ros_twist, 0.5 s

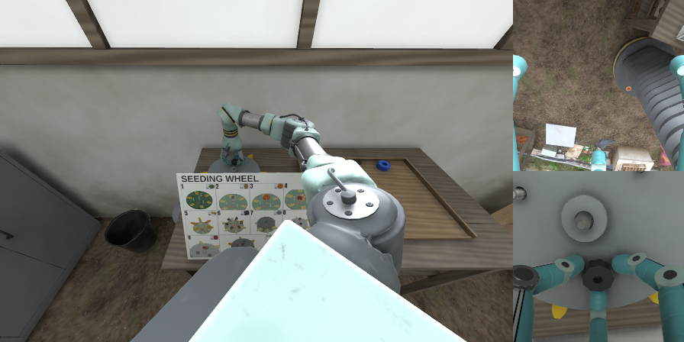R 546 -459 887, -1 0 -100, 100 -1 -1, 33, tips 0 -25 147, 22 11 146, -21 12 147. L 496 189 1209, 0 0 -100, 0 -100 0, 142, tips 0 82 147, 71 -41 147, -71 -41 147. Base. Head -50 46. Camera 78 -63 1445, 44 -53 -72, -77 -64 0

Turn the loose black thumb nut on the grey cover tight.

right_twist: {linear: {x: -0.001, y: 0.001, z: 0.010}, angular: {x: 0.00, y: 0.00, z: 2.20}}
right_gripper: {position: 0.034}
right_thumb: {thumb_x: 0.000, thumb_y: 0.000, thumb_z: 0.000}
right_index: {index_x: 0.001, index_y: 0.002, index_z: 0.000}
right_middle: {middle_x: -0.002, middle_y: 0.001, middle_z: 0.000}
left_twist: {linear: {x: 0.000, y: 0.000, z: 0.000}, angular: {x: 0.00, y: 0.00, z: 0.00}}
left_gripper: {position: 0.142}
left_thumb: {thumb_x: 0.000, thumb_y: 0.000, thumb_z: 0.000}
left_index: {index_x: 0.000, index_y: 0.000, index_z: 0.000}
left_middle: {middle_x: 0.000, middle_y: 0.000, middle_z: 0.000}
cmd_vel: {linear: {x: 0.000, y: 0.000}, angular: {z: 0.000}}
head: {pan: 0.00, tilt: 0.00}
